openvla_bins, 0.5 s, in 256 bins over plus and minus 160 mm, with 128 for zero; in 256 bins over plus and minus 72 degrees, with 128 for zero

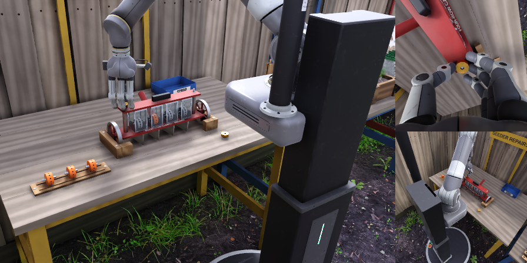R -270 -110 1315, -5 88 47, 5 48 -88, 26, tips 0 -23 176, 30 19 177, 0 26 178, -30 17 177. Base. Camera 719, 4 -88 -47

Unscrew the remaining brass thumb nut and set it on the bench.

127 128 128 130 82 104 17 128 129 128 128 128 128 128 128 129 128 127 128 128 128 128
